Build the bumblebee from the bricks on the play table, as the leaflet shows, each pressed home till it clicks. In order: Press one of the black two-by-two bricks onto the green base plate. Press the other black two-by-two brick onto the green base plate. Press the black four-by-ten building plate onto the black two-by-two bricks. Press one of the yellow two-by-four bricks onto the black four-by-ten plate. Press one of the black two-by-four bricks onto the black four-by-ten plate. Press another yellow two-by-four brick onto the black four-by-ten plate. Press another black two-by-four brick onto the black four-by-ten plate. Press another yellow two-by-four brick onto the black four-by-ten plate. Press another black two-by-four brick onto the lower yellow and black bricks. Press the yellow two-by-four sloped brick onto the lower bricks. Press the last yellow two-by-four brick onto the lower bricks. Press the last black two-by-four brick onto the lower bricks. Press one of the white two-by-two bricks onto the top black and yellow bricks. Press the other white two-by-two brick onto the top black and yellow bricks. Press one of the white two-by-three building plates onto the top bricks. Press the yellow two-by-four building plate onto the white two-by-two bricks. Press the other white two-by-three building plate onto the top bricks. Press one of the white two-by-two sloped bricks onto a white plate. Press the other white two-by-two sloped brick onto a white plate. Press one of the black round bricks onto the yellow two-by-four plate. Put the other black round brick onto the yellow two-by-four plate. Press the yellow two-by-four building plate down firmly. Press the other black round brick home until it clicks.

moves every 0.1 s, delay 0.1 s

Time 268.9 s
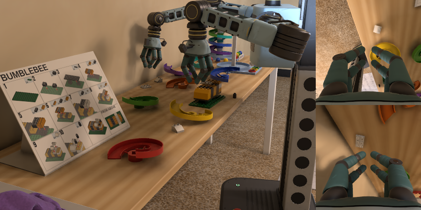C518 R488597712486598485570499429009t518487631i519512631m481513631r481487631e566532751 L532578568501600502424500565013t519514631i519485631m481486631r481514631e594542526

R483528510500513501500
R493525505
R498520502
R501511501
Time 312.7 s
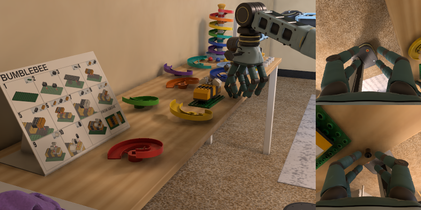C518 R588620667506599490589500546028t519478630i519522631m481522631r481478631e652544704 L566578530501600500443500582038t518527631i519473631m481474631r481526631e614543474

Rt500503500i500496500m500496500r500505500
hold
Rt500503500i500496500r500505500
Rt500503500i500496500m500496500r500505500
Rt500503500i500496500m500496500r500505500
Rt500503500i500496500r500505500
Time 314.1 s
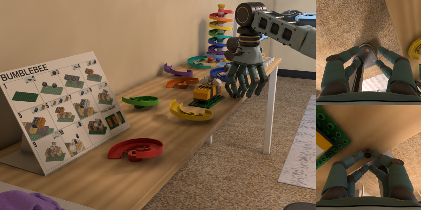C518 R588620667506599490589500546016t518483631i519515631m481509631r481494631e651544704 L566578530501600500443500582038t518527631i519473631m481474631r481526631e614543474

Rt500518492i500471485m500473483r500528482
Rt500501500i500498500m500497499r500503499
Rt500512495i500481491m500478488r500521488
Rt500524487i500465476m500463472r500536471
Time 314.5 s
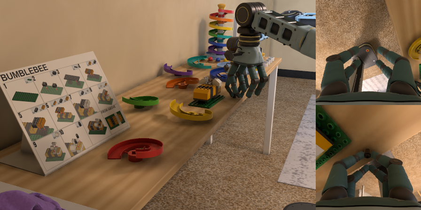C518 R588620667506599490589500546010t518485630i519512631m481507631r481496631e651544704 L566578530501600500443500582038t518527631i519473631m481474631r481526631e614543474

Rt500531480i500457463m500456459r500543458
Rt500530482i500458464
hold
Rt501528483i500457463
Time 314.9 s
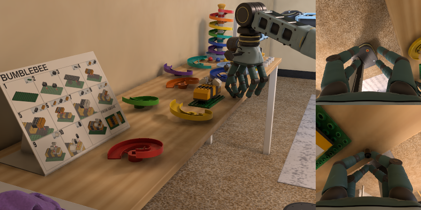C518 R588620667506599490589500546008t518487629i519511631m481505631r481496631e651544704 L566578530501600500443500582038t518527631i519473631m481474631r481526631e614543474

hold
hold
R501493500
R501485500500499500500
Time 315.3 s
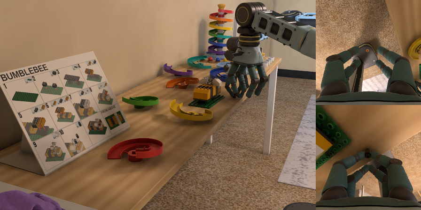C518 R588620667506599490589500546008t519487629i519511631m481505631r481496631e651544704 L566578530501600500443500582038t518527631i519473631m481474631r481526631e614543474

R500476501500493500500
R499473501500486500500
R496473502500477500500
R494475502500470499500
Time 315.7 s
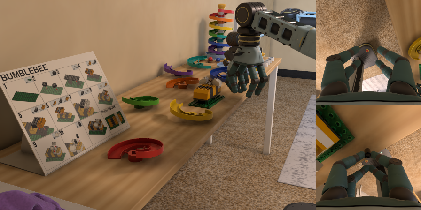C518 R588614667506599490587500550008t519487629i519511631m481505631r481496631e652542705 L566578530501600500443500582038t518527631i519473631m481474631r481526631e614543474

R492477503500464499500
R490477504500461499500
R489478504500459500500e486489490
R488479504500458500500
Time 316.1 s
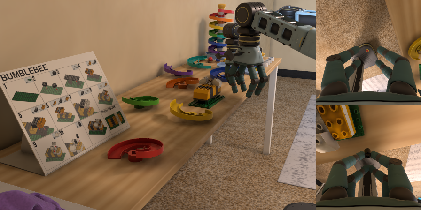C518 R585604668510599494557499582008t519487629i519511631m481505631r481496631e648539702 L566578530501600500443500582038t518527631i519473631m481474631r481526631e614543474

R487479505501458500500
R487479505501458500500
R486479505501458500500
R486480506500459501500
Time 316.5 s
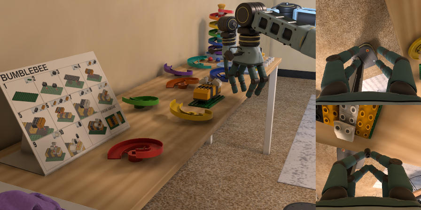C518 R580598670513599499515499599008t519487629i519511631m481505631r481496631e644535699 L566578530501600500443500582038t518527631i519473631m481474631r481526631e614543474

R487482506500462500500
R487484506500466500500
R487493506501474500500
R487502505500481501500
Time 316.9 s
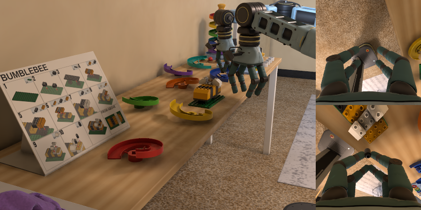C518 R574590672511599506462499592008t519487629i519511631m481505631r481496631e640533695 L566578530501600500443500582038t518527631i519473631m481474631r481526631e614543474

R492510504500490501500t499528484i501457462
R497512502
R500509501
hold
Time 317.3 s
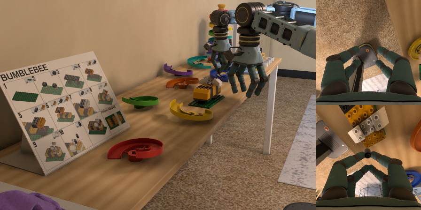C518 R570592673509599508447498585008t518487629i519511631m481505631r481496631e638534693 L566578530501600500443500582038t518527631i519473631m481474631r481526631e614543474

R501501500500500500500
hold
hold
hold
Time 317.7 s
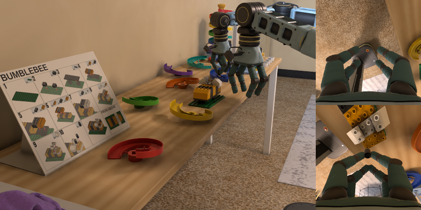C518 R570593673509599508447498585008t518487629i519511631m481505631r481496631e638535693 L566578530501600500443500582038t518527631i519473631m481474631r481526631e614543474

hold
R503502500500502501500
R503506500500504502500
R503510500500505502500
R503512500500504501500
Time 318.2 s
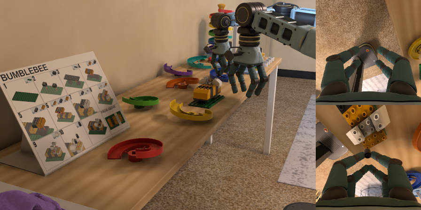C518 R571594673509599508449498586008t518487629i519511631m481505631r481496631e638535694 L566578530501600500443500582038t518527631i519473631m481474631r481526631e614543474

R502512500
R502511500
R501509500
R501507500
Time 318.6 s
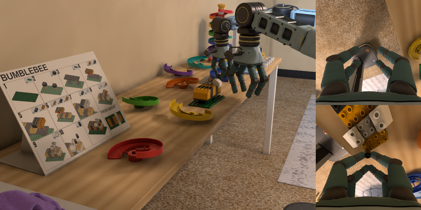C518 R571599673509599508452497588008t518487629i519511631m481505631r481496631e639537694 L566578530501600500443500582038t518527631i519473631m481474631r481526631e614543474

R501504501i501457461
hold
hold
hold
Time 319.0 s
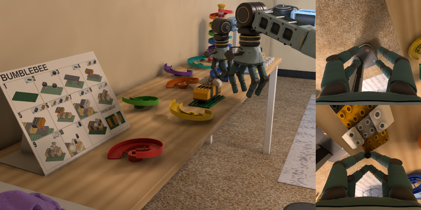C518 R571600673508599508452497587008t518487629i519511630m481505631r481496631e639537694 L566578530501600500443500582038t518527631i519473631m481474631r481526631e614543474

R501504500
hold
hold
R501504501
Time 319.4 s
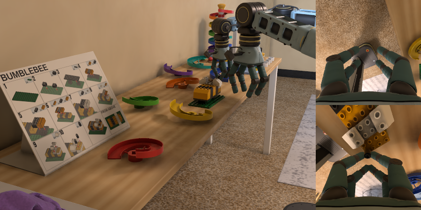C518 R571600673508599508452497588008t518486629i519511630m481505631r481496631e639538694 L566578530501600500443500582038t518527631i519473631m481474631r481526631e614543474

hold
hold
R501500501
R501498501
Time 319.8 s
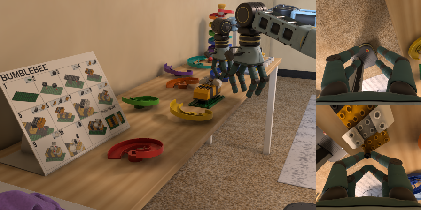C518 R571600673508599507452497587008t518486629i519511630m481505631r481496631e639538694 L566578530501600500443500582038t518527631i519473631m481474631r481526631e614543474

R500497500
hold
R501499500
R501501500
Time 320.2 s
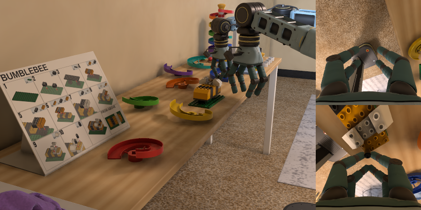C518 R571600673508599508452497588008t518486629i519511630m481505631r481496631e638537694 L566578530501600500443500582038t518527631i519473631m481474631r481526631e614543474

R501503501
R501503500
hold
hold
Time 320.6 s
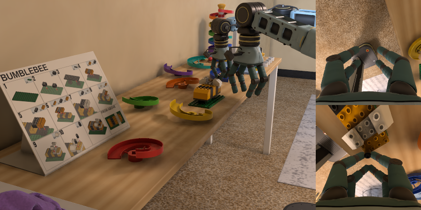C518 R571600673508599508452497587008t518486629i519511630m481505631r481496631e638537694 L566578530501600500443500582038t518527631i519473631m481474631r481526631e614543474

R502504501
R502505501
hold
hold
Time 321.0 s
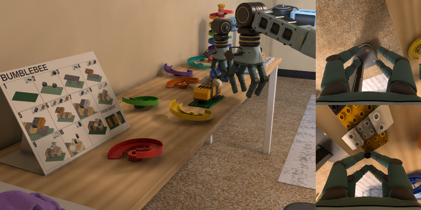C518 R571600673508599507452497588008t518487629i519511630m481505631r481496631e638538694 L566578530501600500443500582038t518527631i519473631m481474631r481526631e614543474

R502501501t501527485i500457461
R502497501
R502497501
R503498501
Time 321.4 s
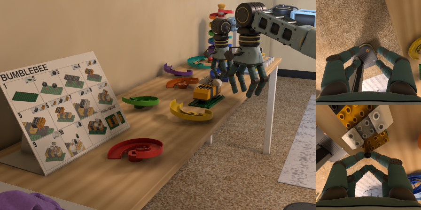C518 R571600673508599507452497588008t519486629i519511630m481505631r481496631e638538694 L566578530501600500443500582038t518527631i519473631m481474631r481526631e614543474

hold
R502501501
R501502501
R501503501
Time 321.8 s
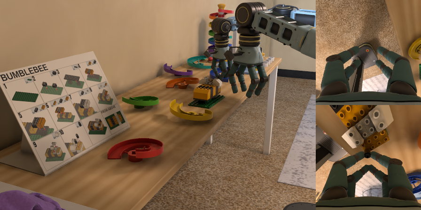C518 R571600673508599508452497587008t519486629i519511630m481505631r481496631e639537694 L566578530501600500443500582038t518527631i519473631m481474631r481526631e614543474

R501502500
hold
hold
R501504500
R502505500
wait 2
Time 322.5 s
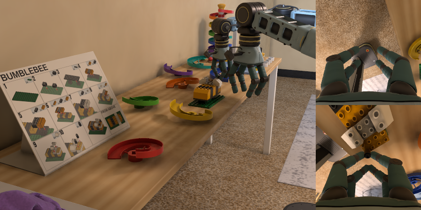C518 R571600673508599508452497588008t519486629i519511630m481505631r481496631e639538694 L566578530501600500443500582038t518527631i519473631m481474631r481526631e614543474

R501501500
R501497500
R501497499
hold
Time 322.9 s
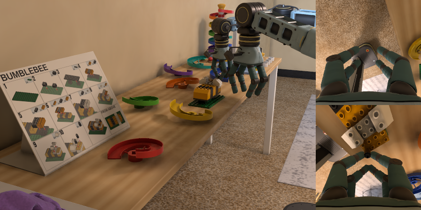C518 R571600673508599507452497588008t519486629i519511630m481505631r481496631e639538694 L566578530501600500443500582038t518527631i519473631m481474631r481526631e614543474

R501499499
R501501500
R501503500
R501504500
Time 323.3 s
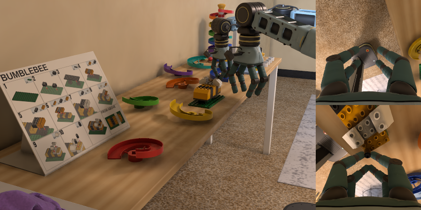C518 R571600673508599508452497587008t519486629i519511630m481505631r481496631e639537694 L566578530501600500443500582038t518527631i519473631m481474631r481526631e614543474

hold
Rt499527485i501457460
hold
hold
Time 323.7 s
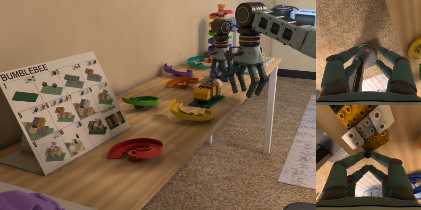C518 R571600673508599508452497588008t518486629i519510630m481505631r481496631e638538694 L566578530501600500443500582038t518527631i519473631m481474631r481526631e614543474

R502502500
R502503500
hold
hold
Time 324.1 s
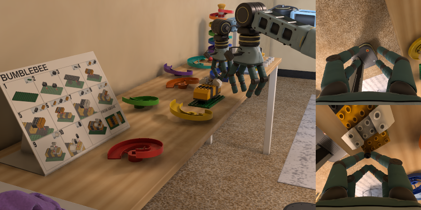C518 R571601673508599508452497588008t518486629i519510630m481505631r481496631e639538694 L566578530501600500443500582038t518527631i519473631m481474631r481526631e614543474

R501502501
hold
hold
R502503500
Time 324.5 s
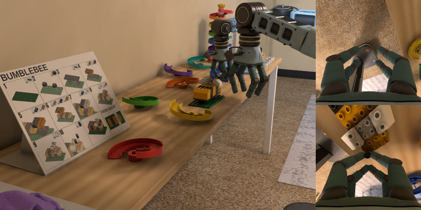C518 R571601673508599508452497588008t518486629i519510630m481505631r481496631e638538694 L566578530501600500443500582038t518527631i519473631m481474631r481526631e614543474

R502504500
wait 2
R501502501
R501501501t501521490i501464473m500464472r500535472
Rt500508497i500486493m500486493r500514493
Rt500499500i500501500m500501500r500499500
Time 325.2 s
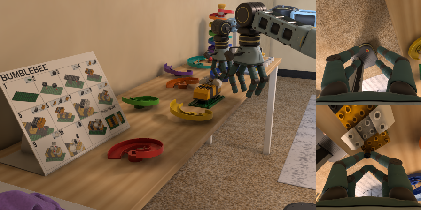C518 R571601673508599507452497588009t518485629i519510630m481506631r481496631e639538694 L566578530501600500443500582038t518527631i519473631m481474631r481526631e614543474

R502501500t500497500i500503500m500503500r500497500
Rt500496500i500505500m500505500r500495500
Rt500494500i500506500m500511499r500488499
Rt500495501i500506501m500510500r500488500
Rt501500501i500503501
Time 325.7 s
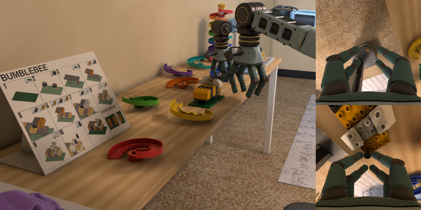C518 R571602673508599508452497587017t518481630i519515630m481510631r481492631e639538694 L566578530501600500443500582038t518527631i519473631m481474631r481526631e614543474

R501498500t501503501
R501492501
R501485501
R502475501500501500500
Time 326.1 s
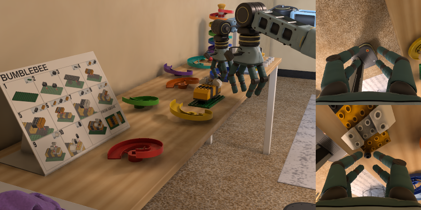C518 R571601673508599508452497587022t519481631i519519631m481519631r481481631e639538694 L566578530501600500443500582038t518527631i519473631m481474631r481526631e614543474

R504467501500503500500t500497500i500503500m500503500r500497500e502483500
R513460506500507500500
R526460512501512499500i500503500m500503500
R543468520501520497500
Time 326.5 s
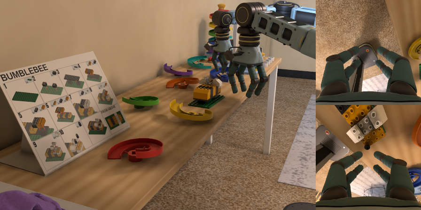C518 R572590673509599507455497589025t519479631i519520631m481520631r481479631e640533695 L566578530501600500443500582038t518527631i519473631m481474631r481526631e614543474

R555479526500528496500
R563491530500534495500
R566498531500538494500
R567502531499540493500
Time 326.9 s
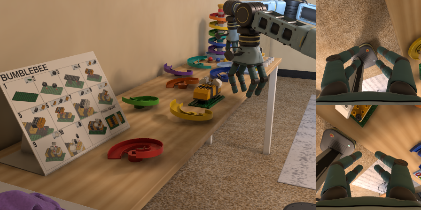C518 R589581682513599505483497599027t519478631i519522631m481522631r481478631e654529705 L566578530501600500443500582038t518527631i519473631m481474631r481526631e614543474

R567504532498540494500
R567505532498540494500
R567507532498540494500
R567508531497540494500
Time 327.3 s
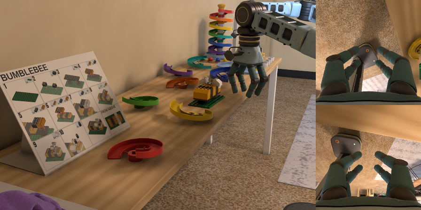C518 R610582692519598496525499597027t519478631i519522631m481522631r481478631e677532713 L566578530501600500443500582038t518527631i519473631m481474631r481526631e614543474

R567508531496540495500
R567508531496540496500
R568508531496540496500
R568509530495540496500
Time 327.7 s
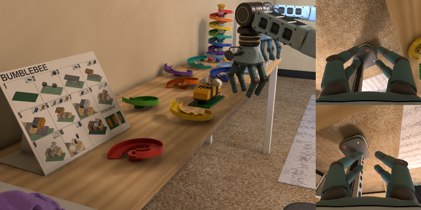C518 R633585703519597483568500573028t519478631i519522631m481522631r481478631e702538713 L566578530501600500443500582038t518527631i519473631m481474631r481526631e614543474

R567509530495540497500e559520471
R567509530495538498500e553520468
R566509529495535498500e545513468
R561509527496528498500e538499470
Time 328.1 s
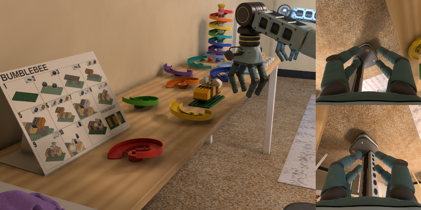C518 R659588715508594468596501527028t519478631i519522631m481522631r481478631e724545703 L566578530501600500443500582038t518527631i519473631m481474631r481526631e614544474

R556508524498521499500e529488475
R547506521499513499500e521485481
R538504517500508499500e514485487
R528503512e508488492
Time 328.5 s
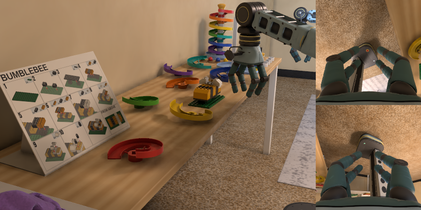C518 R679591724498593463600501498028t519478631i519522631m481522631r481478631e736543694 L566578530501600500443500582038t518527631i519473631m481474631r481526631e614543474

R520502508e504490494
R511501505
R505501502
R501500500
